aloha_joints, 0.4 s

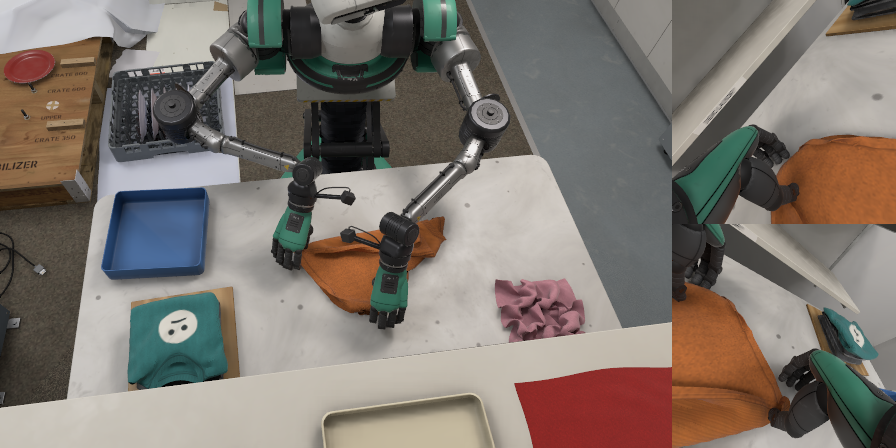R joints 94 44 -86 112 44 -89 90, 569 -135 20, -3 1 -100, 93 -38 -3, 40, tips 15 20 124, 21 74 125, 4 74 125, -13 75 121, -28 77 109. L joints 100 18 -89 64 64 -61 40, 709 40 20, -9 2 -100, -98 20 9, 36, tips 15 -21 125, 21 -73 126, 4 -73 126, -12 -73 122, -27 -75 110. Torso joints 122. Base. Camera 1158 -92 1093, -53 4 -85, 4 100 2
[1.749, 0.322, -1.552, 1.121, 1.123, -1.059, 0.703, 0.38, 0.015, -0.021, 0.125, 0.021, -0.073, 0.126, 0.004, -0.073, 0.126, -0.012, -0.073, 0.122, -0.027, -0.075, 0.110, 1.637, 0.767, -1.500, 1.949, 0.762, -1.549, 1.577, 0.41, 0.015, 0.020, 0.124, 0.021, 0.074, 0.125, 0.004, 0.074, 0.125, -0.013, 0.075, 0.121, -0.028, 0.077, 0.109, 0.122, 0.000, 0.000, 0.000]

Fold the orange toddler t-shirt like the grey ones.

[1.742, 0.323, -1.553, 1.119, 1.118, -1.053, 0.704, 0.38, 0.015, -0.021, 0.125, 0.021, -0.072, 0.126, 0.004, -0.073, 0.126, -0.013, -0.073, 0.122, -0.027, -0.075, 0.110, 1.623, 0.764, -1.506, 1.943, 0.747, -1.538, 1.582, 0.41, 0.015, 0.019, 0.124, 0.021, 0.074, 0.125, 0.004, 0.074, 0.125, -0.013, 0.075, 0.121, -0.028, 0.077, 0.109, 0.122, 0.000, 0.000, 0.000]
